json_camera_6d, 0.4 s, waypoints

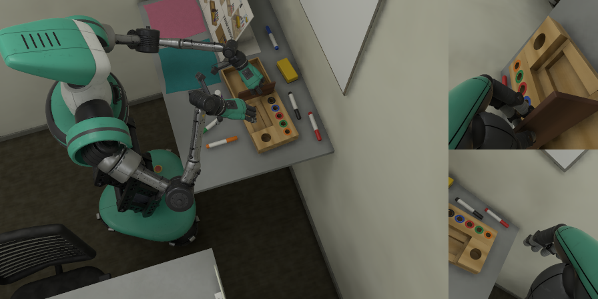R 36 -110 1571, 4 40 91, 96 -27 8, 96, tips 15 -12 123, 21 106 124, 4 106 125, -13 107 122, -28 104 102. L 132 -248 1912, 37 27 89, -47 -77 43, 2, tips 15 -36 124, 28 -51 125, 5 -55 125, -10 -42 57, -20 -38 53. Base. Camera 1761, -4 -40 -92
{"right": {"position": [0.036, -0.110, 1.571], "rotation": [-0.279, -0.875, 0.397, 0.960, -0.269, 0.080], "gripper": 0.096, "thumb": [0.015, -0.012, 0.123], "index": [0.021, 0.106, 0.124], "middle": [0.004, 0.106, 0.125], "ring": [-0.013, 0.107, 0.122], "little": [-0.028, 0.104, 0.102]}, "left": {"position": [0.132, -0.248, 1.912], "rotation": [-0.804, 0.574, 0.155, -0.468, -0.772, 0.431], "gripper": 0.002, "thumb": [0.015, -0.036, 0.124], "index": [0.028, -0.051, 0.125], "middle": [0.005, -0.055, 0.125], "ring": [-0.010, -0.042, 0.057], "little": [-0.020, -0.038, 0.053]}, "base": [0.000, 0.000, 0.000]}

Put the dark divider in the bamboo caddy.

{"right": {"position": [0.036, -0.110, 1.571], "rotation": [-0.279, -0.875, 0.397, 0.960, -0.270, 0.080], "gripper": 0.096, "thumb": [0.015, -0.012, 0.123], "index": [0.021, 0.106, 0.124], "middle": [0.004, 0.106, 0.125], "ring": [-0.013, 0.107, 0.122], "little": [-0.028, 0.104, 0.102]}, "left": {"position": [0.132, -0.246, 1.916], "rotation": [-0.795, 0.581, 0.172, -0.465, -0.767, 0.442], "gripper": 0.000, "thumb": [0.019, -0.069, 0.108], "index": [0.020, -0.037, 0.118], "middle": [0.005, -0.039, 0.117], "ring": [-0.011, -0.042, 0.056], "little": [-0.019, -0.038, 0.054]}, "base": [0.000, 0.000, 0.000]}
